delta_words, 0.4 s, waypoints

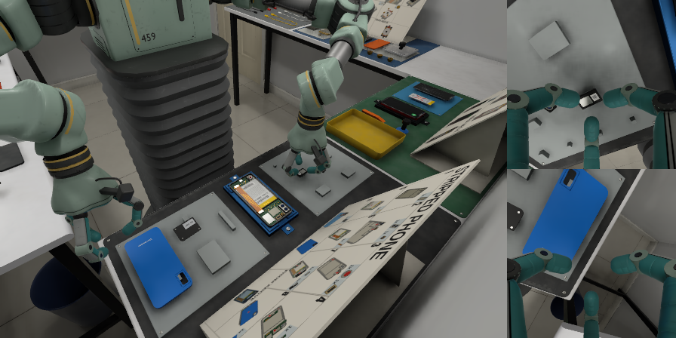R -254 427 247, 14 94 -30, -76 -9 -64, 48, tips 0 -32 132, 27 16 132, -28 16 132. L 132 495 507, 0 100 0, -78 0 -63, 30, tips 0 23 133, 20 -11 132, -20 -11 132. Base. Camera 517, 1 70 72, 100 -1 0

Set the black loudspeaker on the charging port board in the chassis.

R right 0 open 1t500500500i501500500m499500501 L left 1 down 14 away 1 close 1t500500500i500500500m500500500 B500500500
